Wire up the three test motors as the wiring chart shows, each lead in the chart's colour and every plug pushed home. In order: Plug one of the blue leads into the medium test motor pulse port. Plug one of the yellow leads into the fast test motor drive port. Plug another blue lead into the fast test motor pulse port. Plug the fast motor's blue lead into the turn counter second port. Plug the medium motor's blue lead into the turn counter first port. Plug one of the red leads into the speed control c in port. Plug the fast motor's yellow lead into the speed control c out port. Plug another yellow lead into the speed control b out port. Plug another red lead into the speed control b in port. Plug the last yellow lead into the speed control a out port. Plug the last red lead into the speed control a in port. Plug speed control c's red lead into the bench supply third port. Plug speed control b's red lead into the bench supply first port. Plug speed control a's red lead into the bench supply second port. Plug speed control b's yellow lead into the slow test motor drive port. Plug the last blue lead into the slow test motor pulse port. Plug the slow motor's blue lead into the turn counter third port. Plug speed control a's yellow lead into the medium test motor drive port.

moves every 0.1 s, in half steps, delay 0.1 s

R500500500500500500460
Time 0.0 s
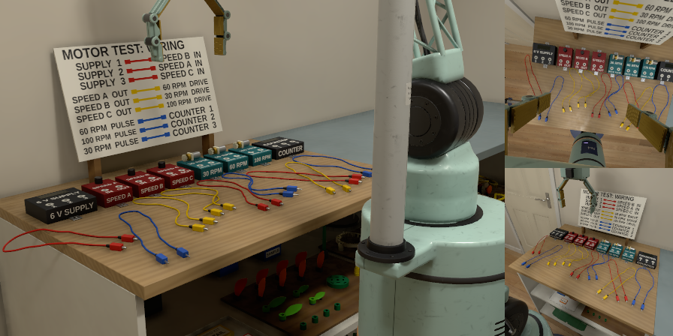C516 R462536615500600500571500570176e544398549

R506508501498498498460
R514520503497496493460
R529540508495494487460
R545560512492490478460
R556578516490488471460
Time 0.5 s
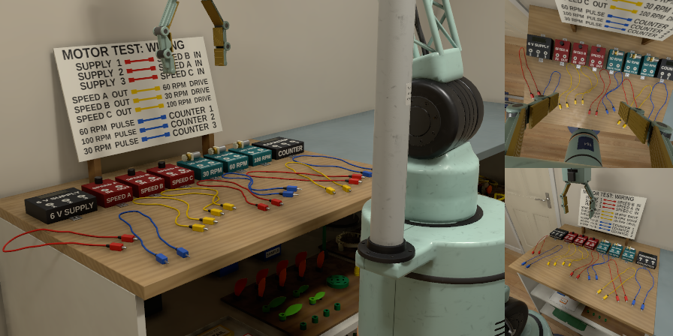C516 R467542616507600498569497573140e541399551

R560584517488488469460
R562584517488486469460
R562584517486484468460
R562584517484484468460
R560584517484486468460
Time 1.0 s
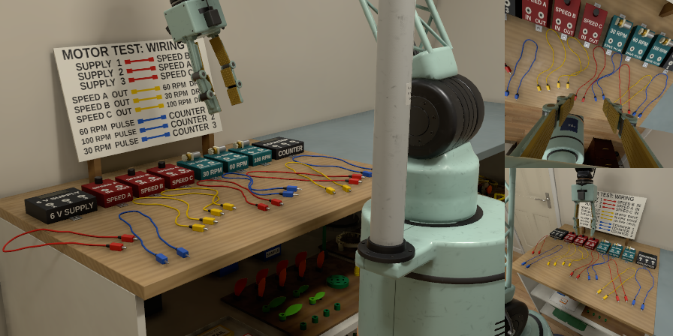C516 R482564620533594488557490581068e525408568

R560582517484486468469
R560582517484486468500
R560580517482486470500
R558582517482484470500
R558580515482484471500
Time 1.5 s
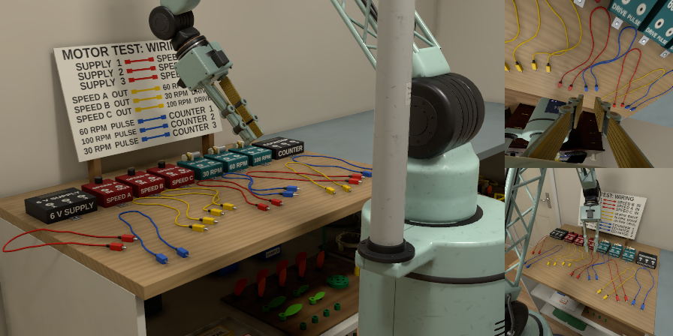C516 R498585625559578480544490589030e506426588

R557580512482484471500
R551576509481486473500
R542572503481486473500
R531558498486486481500
R519540496490488488500
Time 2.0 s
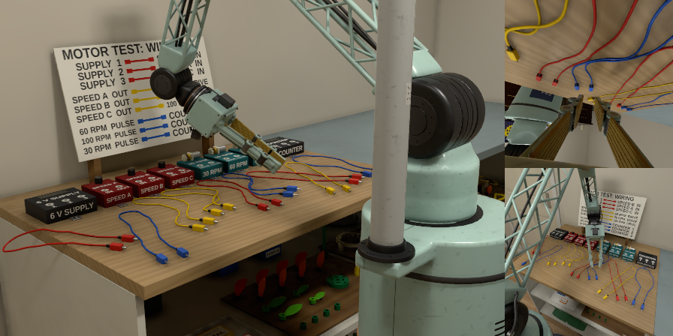C516 R511605627578557475531498595030e488451607

R511520496495492493500
hold
R500502500
hold
hold
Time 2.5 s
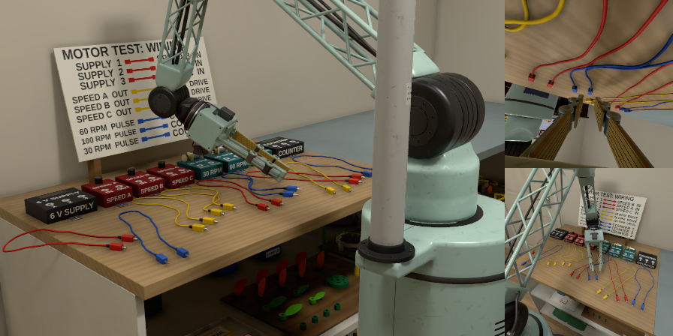C516 R513609627582553477527500596030e483459610

R502504498
R507510497
R513518499
R517526497
R517528497
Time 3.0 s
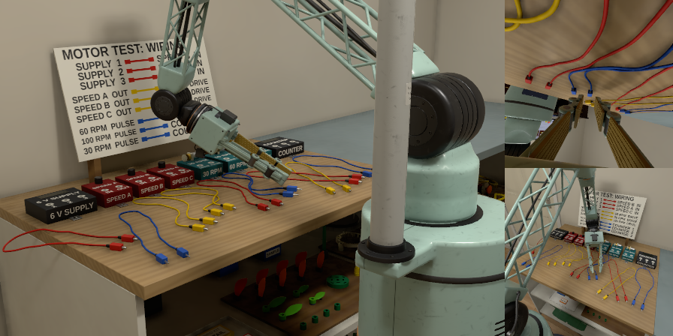C516 R515612626582553477527500596030e482460611

R513522497500502500500
R509512498
hold
hold
hold
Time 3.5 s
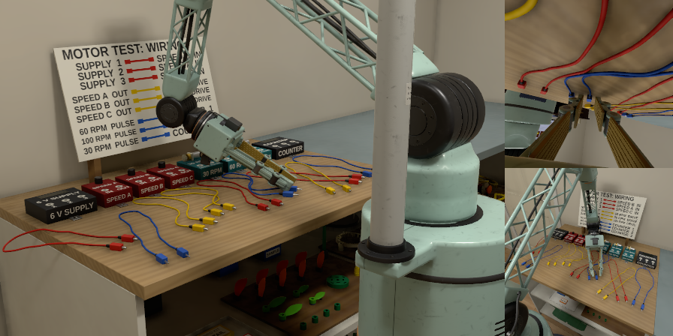C516 R518616626582553476528500596030e482463614

R500500500500500500470
hold
hold
hold
hold
hold
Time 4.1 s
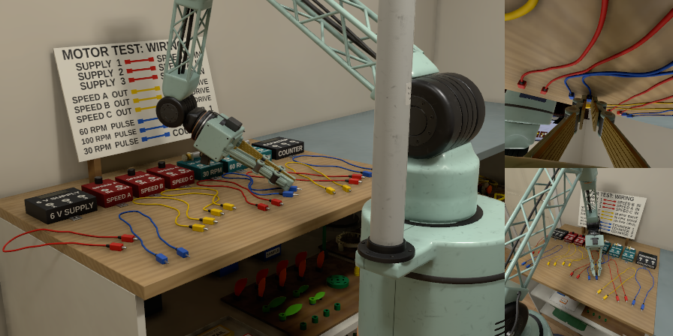C516 R518616626582553476528500596012e482462614

hold
hold
R497492503503498505500
R496480507508498510500
R494460511515500517500
R490448516520500523500
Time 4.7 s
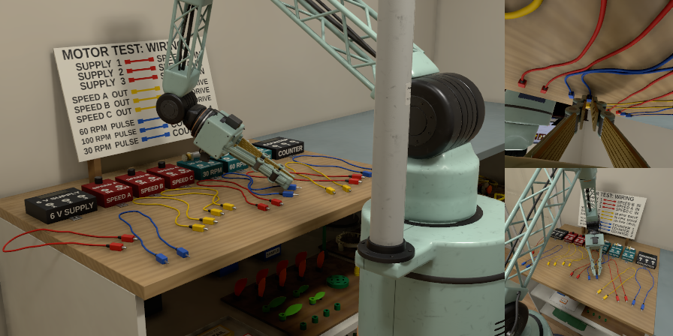C516 R517614626580555479527499596012e484459612

R490440520523502527500
R489442524524502530500
R486452528524502530500
R483464531522502529500
R482478537522502529500
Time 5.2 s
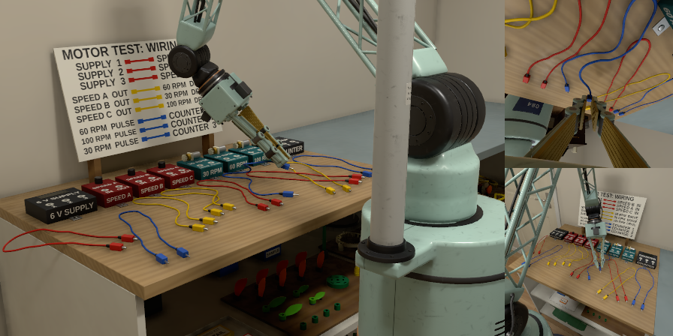C516 R514600632564576491530486594012e502433598

R481486539522502529500
R479490540522504529500
R479490540522504531500
R481488543522504531500
R481486543521504533500
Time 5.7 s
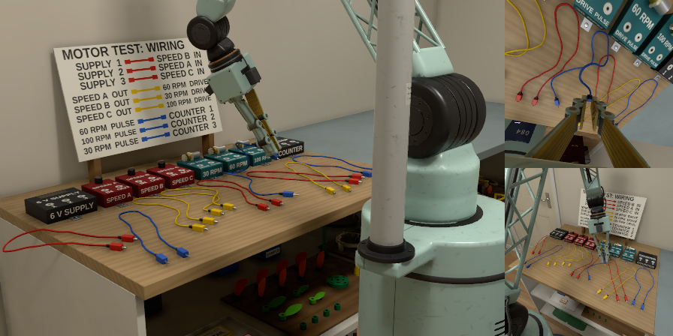C516 R509596642542591505538477590012e517421590

R478486544521506533500
R478488544520506533500
R476488546520506533500
R476486546519508535500
R478486546519508535500
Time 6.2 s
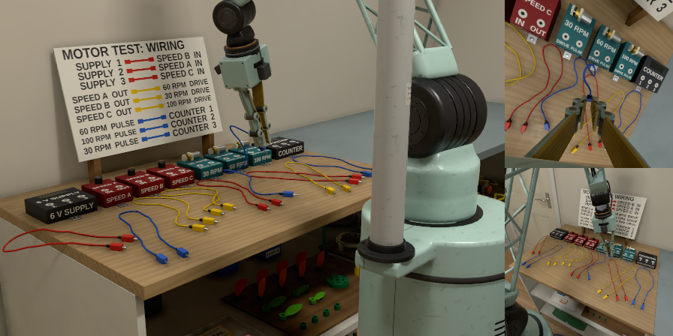C516 R503593654516597520550475583012e530413585

R477486548517506534500
R475486550515508534500
R475486550515508534500
R475488552515508536500
R477490550513508535500
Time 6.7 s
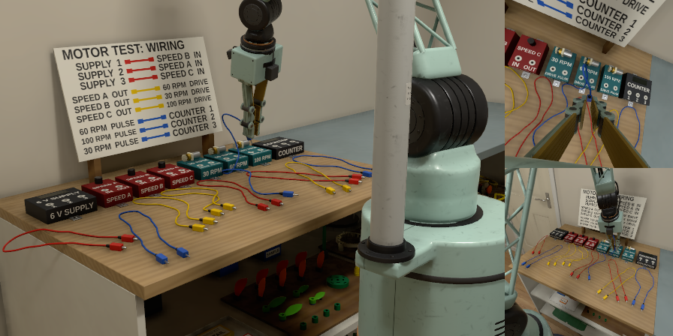C516 R497589666489594533563481575012e539410585

R477506548507506534500
R477526542503506531500
R481546531501504525500
R488554518499504516500
R494546509498502510500
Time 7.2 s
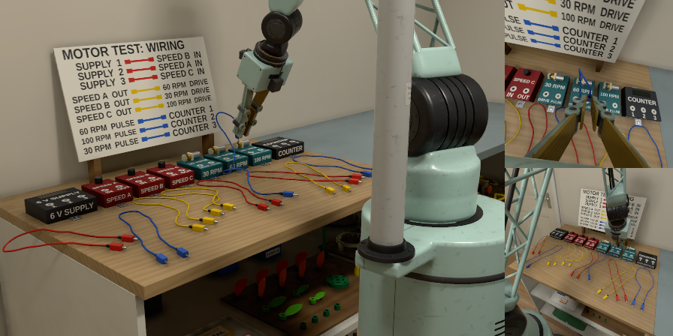C516 R490593677467586539571496571012e542415597

R498532502497502503500
hold
R500506500
hold
hold
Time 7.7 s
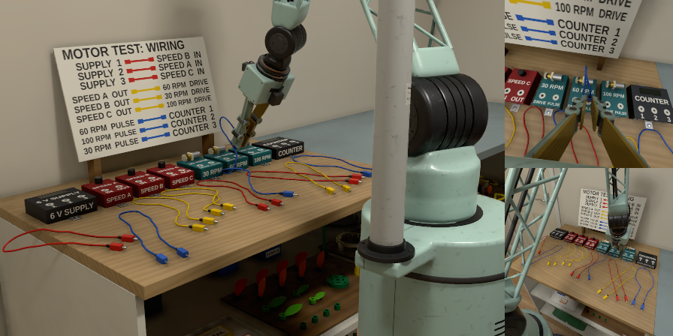C516 R489600678464585538572500570012e540420604

hold
R500504498
R500510498
R500520500
R500528500
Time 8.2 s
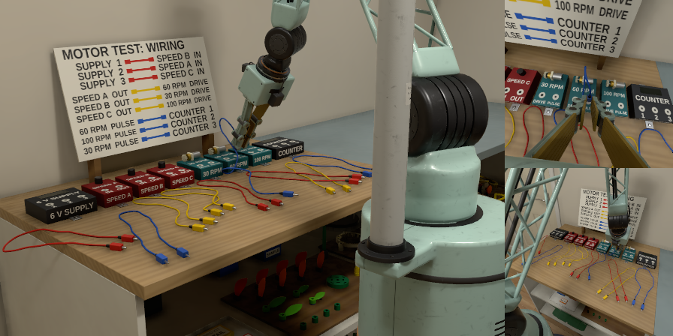C516 R489601678464585538572500570012e540420604

R500532500
R500530498
R500524500498500500500
hold
hold
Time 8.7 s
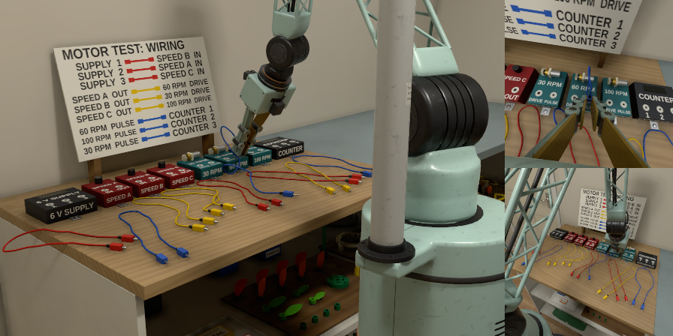C516 R490606678462584540572500570012e538424609

hold
R500508500
R498500500
R500498498
hold
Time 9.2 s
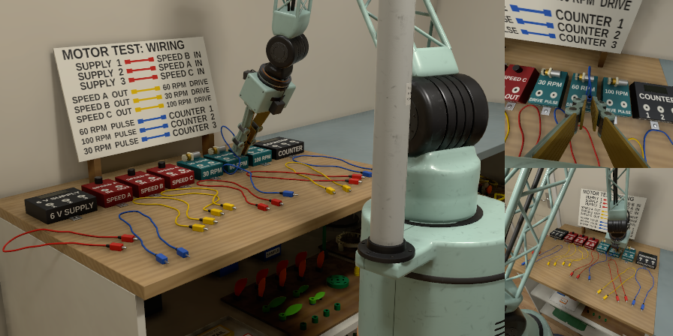C516 R489605678463585538572500570012e538423609

hold
R500500500
hold
hold
R500500500
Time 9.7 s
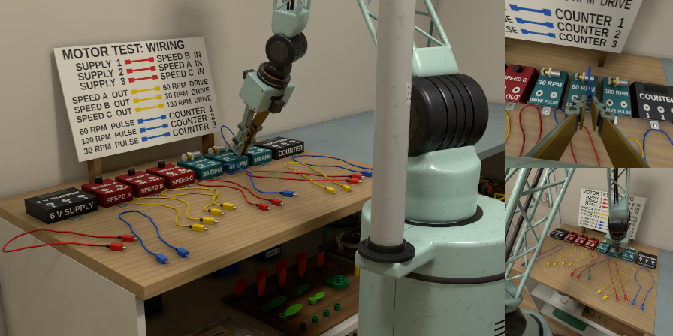C516 R489605678463585537572500570012e539423608

R500500500498500500518
R500500500
hold
R500500500500500500500
hold
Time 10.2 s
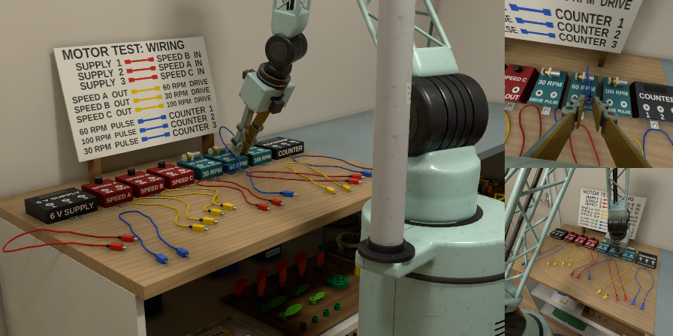C516 R489605678463585538572500570029e538423608

hold
R500496498
R506482493500500498500
R513464486501502494500
R523440476501502488500
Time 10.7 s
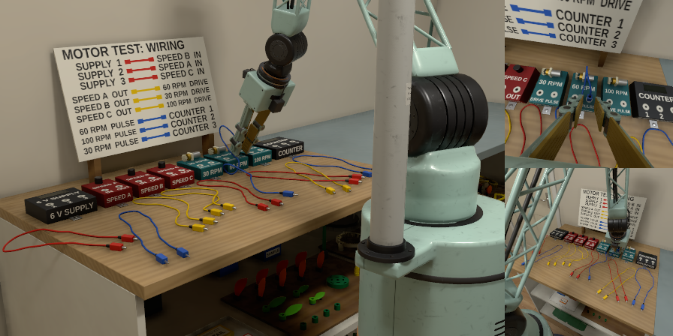C516 R490604677464585538572500570030e539422607

R531428468500504482500
R544428458495506474500
R551448454488508469500
R556476451480510467500
R556500449476512468500
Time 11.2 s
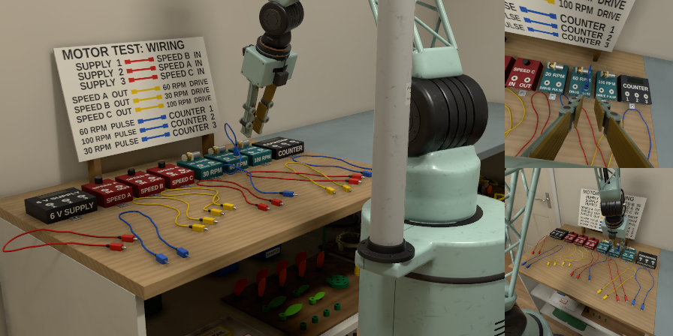C516 R500588669480591537573489567030e544409586

R556516449472512469500
R556520449470512469500
R552524450469512471500
R551524454467512472500
R551520454467512474500
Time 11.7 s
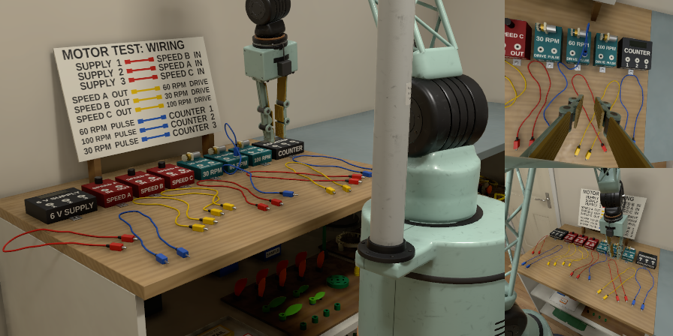C516 R514591656507598516577484562030e542409585

R548520457466512476500
R546520457466512476500
R546520459464514478500
R544520458463514480500
R543518460463514482500
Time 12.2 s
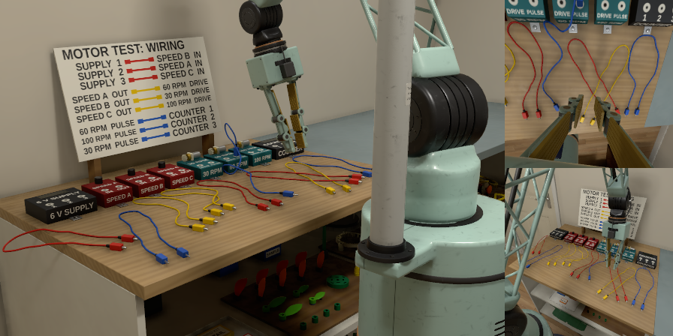C516 R527595644526595486580486558030e537417598

R541518462463516484500
R539518463463516484500
R538518465463516484500
R531520468462514486500
R529526471462514488500
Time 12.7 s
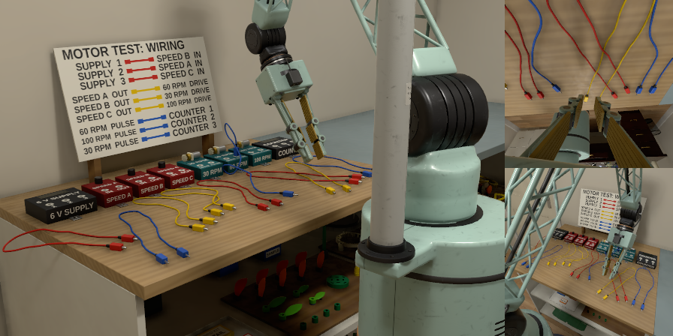C516 R537599634535582454586492550030e535430617

R520532474461514490500
R515538479461512490500
R508536481467510491500
R505528487475506495500
R504516491484504497500
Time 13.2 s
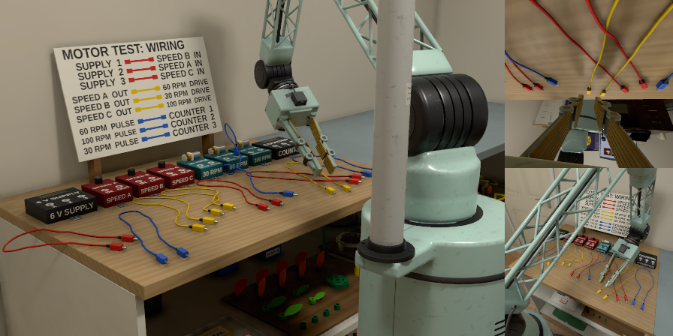C516 R542607628534559427591499542030e533453639

hold
hold
hold
hold
R501506496
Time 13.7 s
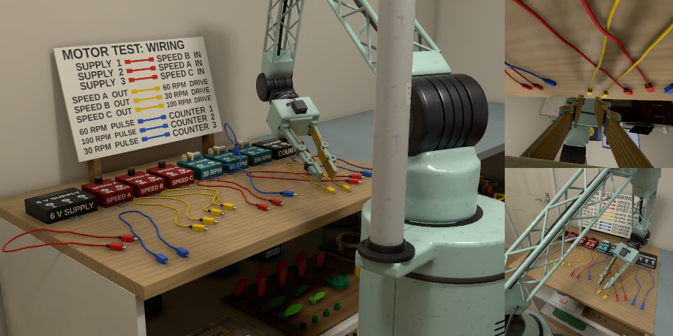C516 R543609627534553422592500540030e533459644

R504514493
R505524487
R508528483
R508524483
R504516489
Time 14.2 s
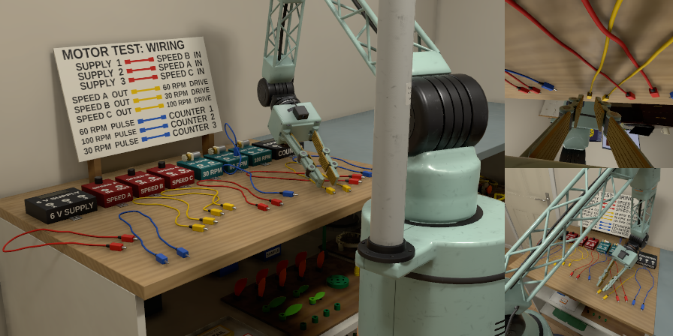C516 R544614624534553422592500540030e532461646

R501508496
hold
R500500500
hold
R500500500500500500470
hold
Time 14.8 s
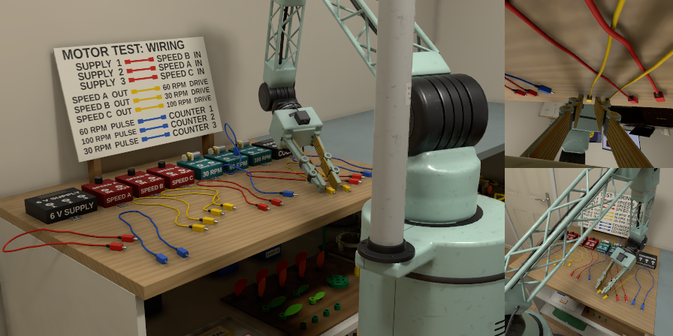C516 R545616623534553422592500540030e532462646

hold
hold
hold
hold
hold
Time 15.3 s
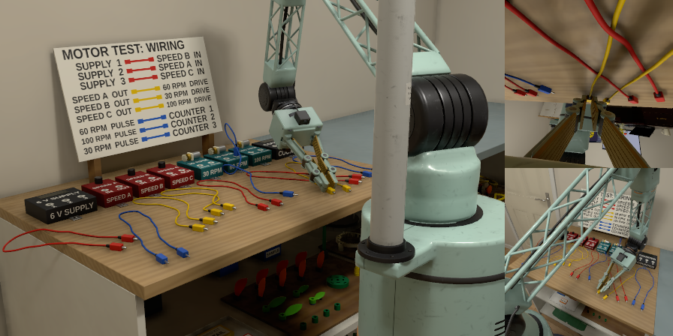C516 R545616623534553422592500540012e532462646

hold
R500492502506498501500
R497482505512496503500
R494464511522492503500
R490452516528488504500
R488442518534484505500
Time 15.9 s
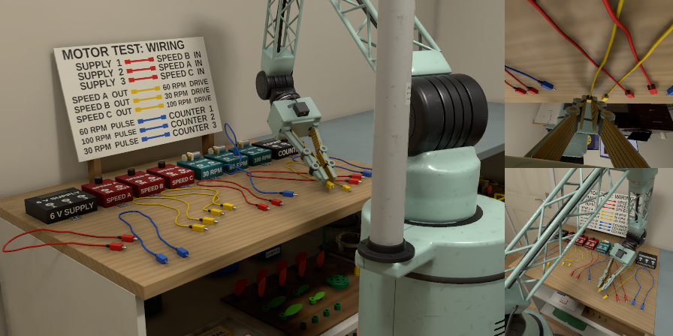C516 R544611625536561430590497543012e532454640

R486444519535484508500
R482450525535484508500
R481462533533484509500
R475476540533484509500
R472484545535484510500
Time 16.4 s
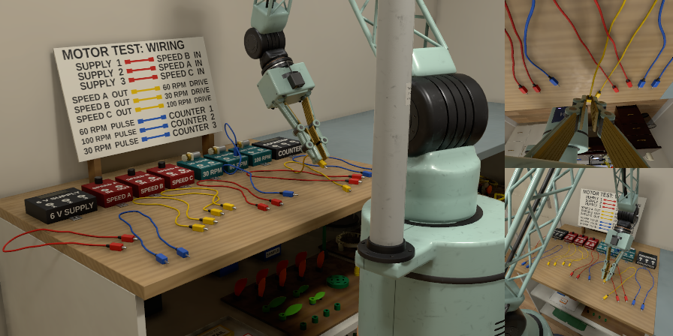C516 R539598631539582458583489554012e533429615

R468488546534484511500
R467488550534486513500
R466488552535486516500
R465488556535486518500
R464486556535486520500
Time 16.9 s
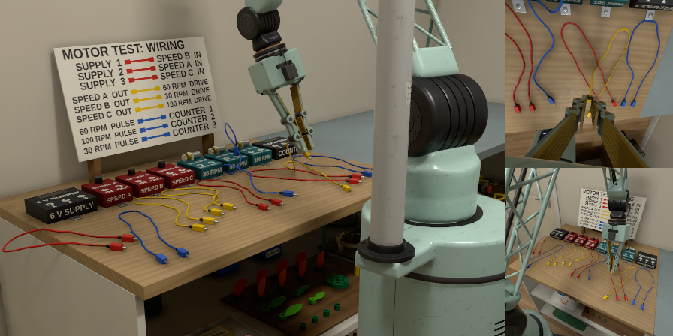C516 R531595644533594489578480560012e535418599

R463486559532486521500
R461484559532488523500
R460482563531488525500
R459480565531488525500
R459478565529488527500
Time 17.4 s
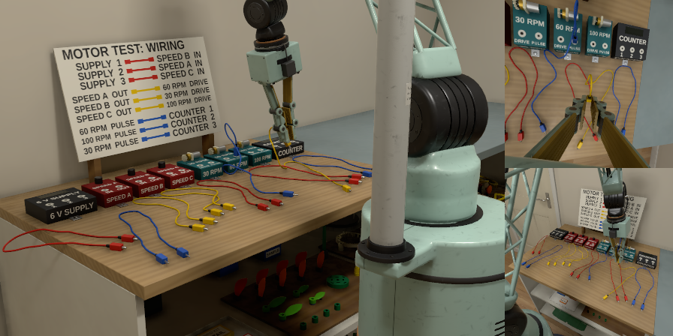C516 R520591660514597518575478563012e540411589

R457478566528490531500
R457478568526490532500
R454486570523490534500
R454496572520490533500
R457518566513490534500
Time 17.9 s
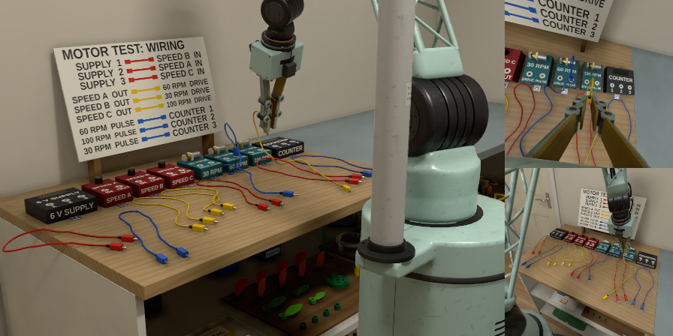C516 R508587677487592538574484565012e546409587

R463538559507490532500
R472554545502492527500
R484560525498496520500
R493548513497498514500
R501534504
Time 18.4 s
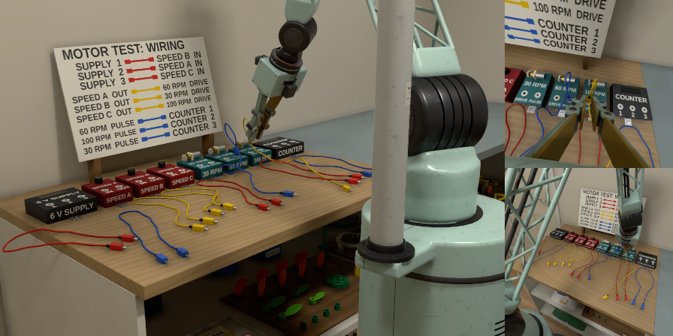C516 R500598688465585539572498569012e547419605

R502516500
hold
R502502500
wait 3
R498502498
R497502497
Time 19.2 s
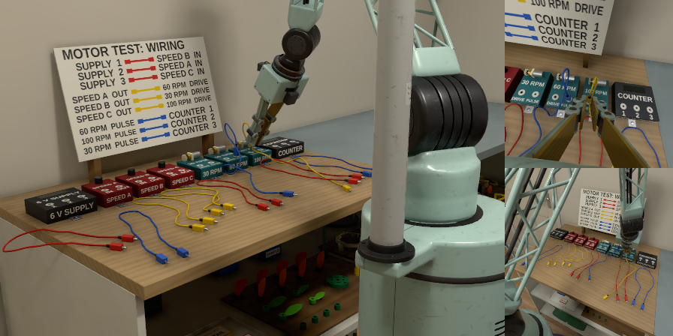C516 R500601688463585538572500570012e547422610

R497506497
R500508500
R509508508
R517502514
R521500519
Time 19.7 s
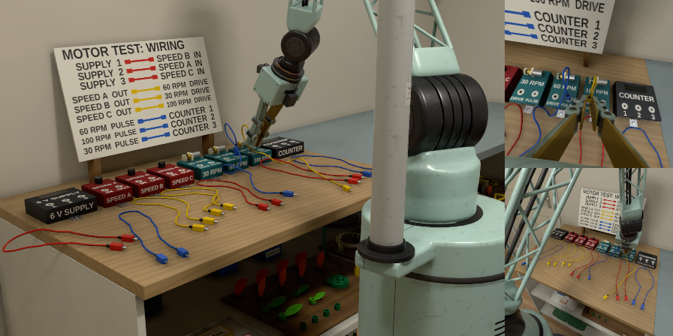C516 R500603688463585538572500570012e547423611

R519500516
R510500510
R500496500
R486494487
R476492478
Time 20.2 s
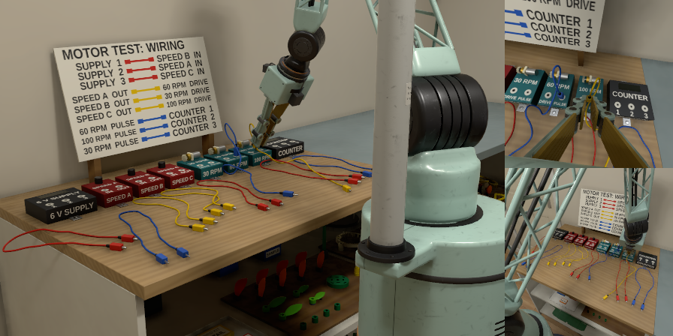C516 R503603691463585538572500570012e549423613

R481494484
hold
hold
hold
R500504500
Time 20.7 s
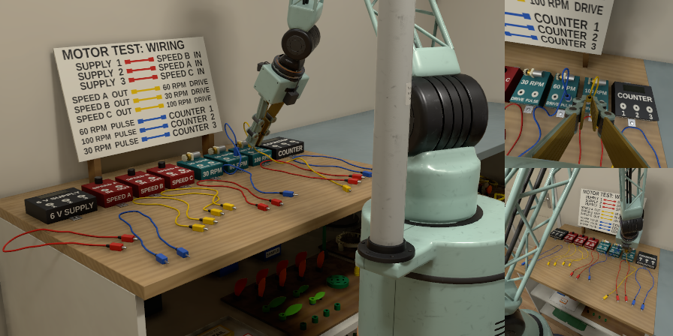C516 R500602688463585538572500570012e547422610

R498508500
R498516500
R500520500
R500524500
R500528500
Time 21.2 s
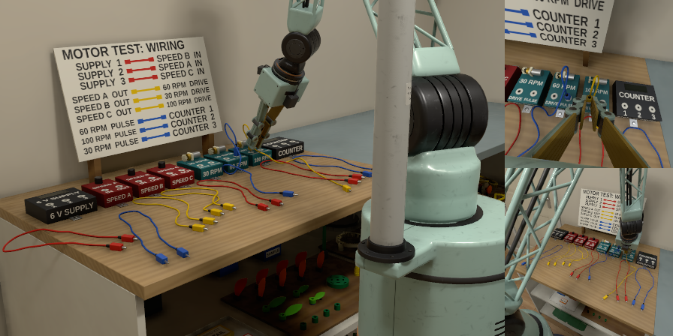C516 R500604688463585538572500570012e546424613

R500526500
R500518500
hold
hold
R500508500
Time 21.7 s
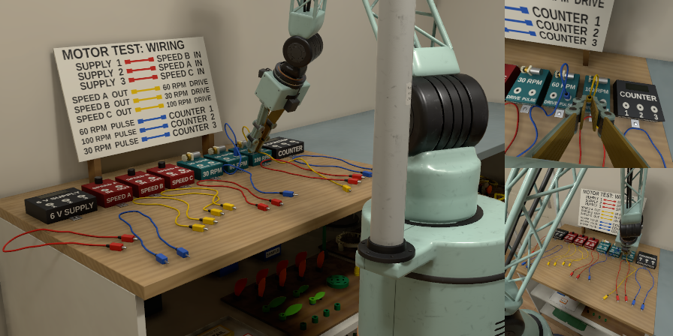C516 R500606688462584539572500570012e546425614

R500500500
R500498500
hold
hold
R500500500
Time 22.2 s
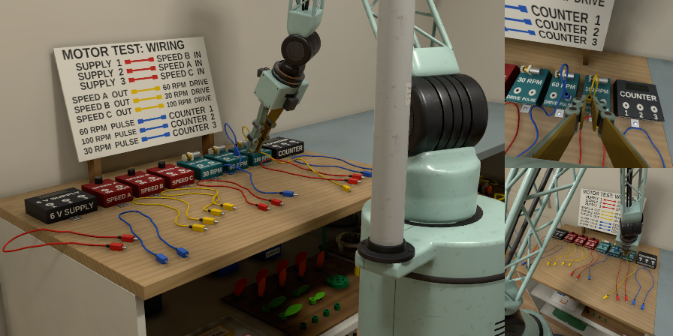C516 R500605688463585538572499570012e546425614

hold
hold
hold
hold
hold
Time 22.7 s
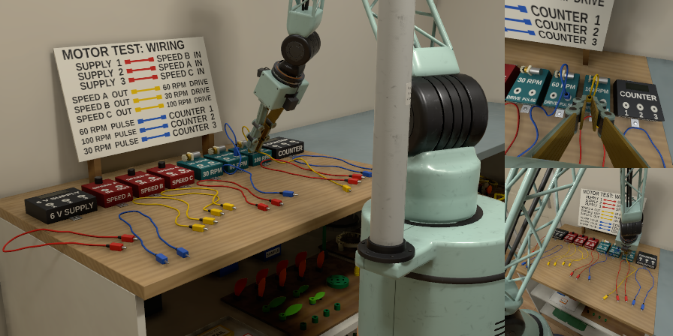C516 R500605689463585537572500570012e546425614

hold
hold
R500500500502500500510
R500500500500500500506
hold
